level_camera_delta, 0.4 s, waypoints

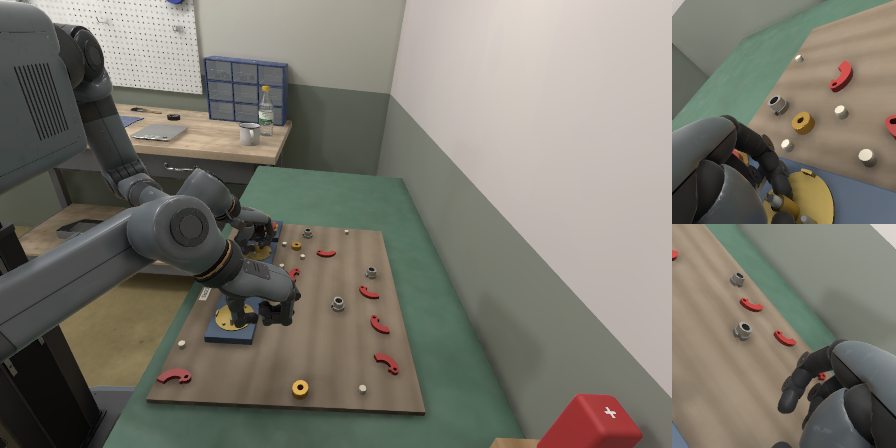R -72 404 370, 0 100 0, 94 0 34, 12, tips 17 27 108, 26 66 109, 6 44 75, -13 40 66. L -150 477 661, 3 100 5, -57 5 -82, 2, tips 17 -32 107, 25 -56 108, 6 -45 64, -14 -43 57. Base. Camera 512, 5 51 86, 100 -10 0

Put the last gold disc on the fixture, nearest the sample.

R532500500500504500504t500497500i500503500m500500500r500500500 L500501500500500500502t500501500i500498500m500500501r500500500 B500500500
